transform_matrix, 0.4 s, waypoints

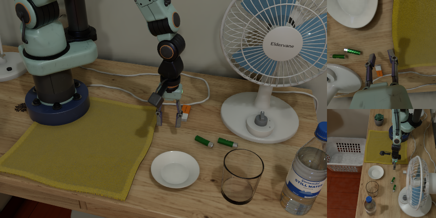R 258 203 56, 0 0 -100, -61 -79 0, 34. Camera 776 -133 582, -67 41 -62, 51 86 2
matrix: 0.789 -0.615 0.003 0.258 -0.615 -0.789 -0.002 0.203 0.003 0.000 -1.000 0.056; gripper: 0.034

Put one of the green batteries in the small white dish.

matrix: 0.991 -0.136 0.003 0.287 -0.136 -0.991 -0.001 0.232 0.003 0.001 -1.000 0.057
